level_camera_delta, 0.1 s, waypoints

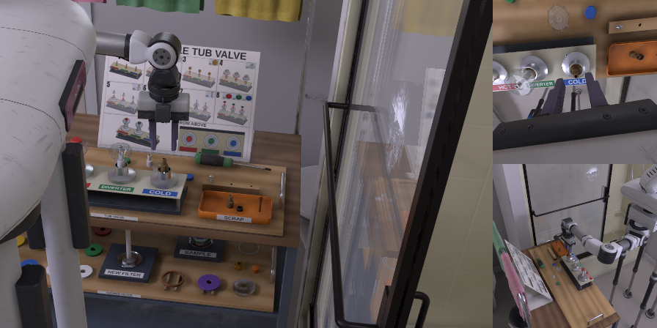R -142 693 1209, -1 100 0, 100 1 6, 34. Base. Camera 1700, 3 52 85, 100 -7 0

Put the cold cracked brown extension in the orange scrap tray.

R500500497501500499500 B501499500
